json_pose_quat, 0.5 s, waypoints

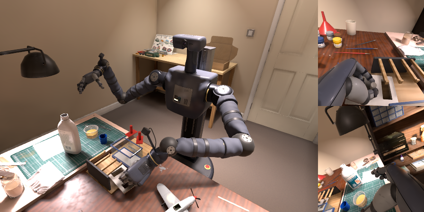R 488 -384 213, 40 76 -51, 89 -46 2, 96, tips 15 -12 123, 21 106 124, 4 106 125, -13 107 122, -28 104 102. L 686 74 24, 12 -68 -73, -98 -18 0, 5, tips 15 -31 124, 16 -57 125, 6 -44 66, -10 -41 58, -21 -40 53. Base. Camera 995 459 593, -72 -52 -47, -60 80 4
{"right": {"position": [0.488, -0.384, 0.213], "rotation": [0.249, -0.739, -0.458, -0.426], "gripper": 0.096, "thumb": [0.015, -0.012, 0.123], "index": [0.021, 0.106, 0.124], "middle": [0.004, 0.106, 0.125], "ring": [-0.013, 0.107, 0.122], "little": [-0.028, 0.104, 0.102]}, "left": {"position": [0.686, 0.074, 0.024], "rotation": [0.238, 0.713, -0.595, 0.284], "gripper": 0.005, "thumb": [0.015, -0.031, 0.124], "index": [0.016, -0.057, 0.125], "middle": [0.006, -0.044, 0.066], "ring": [-0.010, -0.041, 0.058], "little": [-0.021, -0.040, 0.053]}, "base": [0.000, 0.000, 0.000]}

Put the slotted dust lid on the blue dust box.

{"left": {"position": [0.693, 0.135, 0.050], "rotation": [0.218, 0.751, -0.547, 0.299], "gripper": 0.000, "thumb": [0.016, -0.036, 0.123], "index": [0.017, -0.051, 0.124], "middle": [0.006, -0.045, 0.066], "little": [-0.021, -0.041, 0.053]}}
